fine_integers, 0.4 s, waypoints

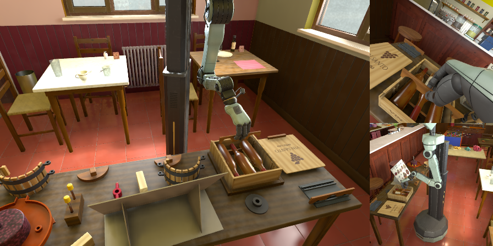R 251 -281 147, 13 0 -99, 51 -85 7, 2, tips 20 44 148, 27 66 150, 6 64 150, -16 61 146. Base. Camera 93 -1185 810, -11 82 -57, 99 15 2
25116,-28128,14741,29839,8341,1923,153,2006,4446,14846,2682,6605,15028,552,6413,14954,-1563,6112,14555,0,0,0

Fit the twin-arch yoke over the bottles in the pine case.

23849,-27011,13797,29836,8329,1544,0,2101,6063,14313,2638,5442,14597,574,6064,14786,-1532,5897,14465,-1,0,-1
